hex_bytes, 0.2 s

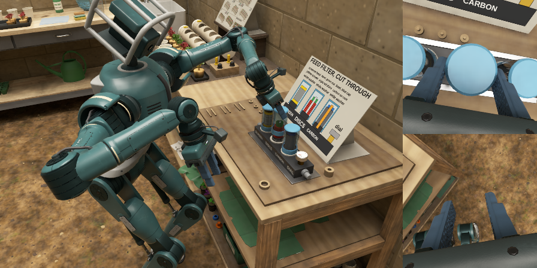R 6 597 689, 33 94 -12, -35 0 -94, 39. L 268 644 1102, 47 87 14, 29 0 -96, 56. Base. Camera 834, -2 55 83, 100 4 0

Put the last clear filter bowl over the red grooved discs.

800800800800800800A587D780184A8008008008DC800800800
